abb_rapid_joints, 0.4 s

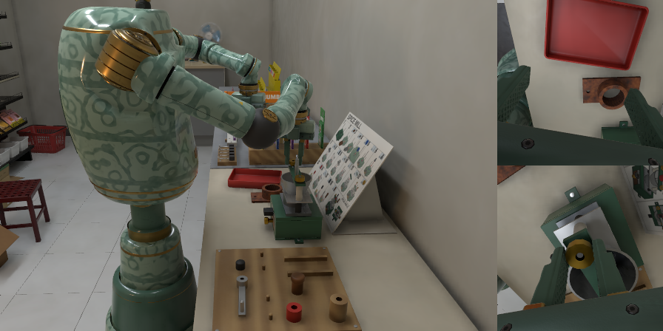R joints 61 -1 -69 78 99 -127 -140, 429 54 1010, 0 0 -100, 97 -26 0, 26. L joints 62 79 -76 132 105 -98 -21, 308 333 1040, 0 0 -100, 97 -26 0, 98. Torso joints 453. Base. Camera 242 -1132 1431, 4 94 -34, 100 -4 0
T_ROB_R: MoveAbsJ [61.1,-1.5,-69.3,77.8,98.9,-126.7,-140.3], vmax, fine, tool0;
T_ROB_R: g_MoveTo 26.4;
T_ROB_L: MoveAbsJ [62.5,79.3,-76.2,132.3,105.2,-98.5,-21.3], vmax, fine, tool0;
T_ROB_L: g_MoveTo 98.2;
Set_torso [452.9];
Set_base [0.0,0.0,0.0];

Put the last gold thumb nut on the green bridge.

T_ROB_R: MoveAbsJ [62.4,-0.8,-71.0,77.8,99.5,-124.4,-106.2], vmax, fine, tool0;
T_ROB_R: g_MoveTo 0.1;
T_ROB_L: MoveAbsJ [62.5,79.2,-76.2,132.3,105.2,-98.5,-21.2], vmax, fine, tool0;
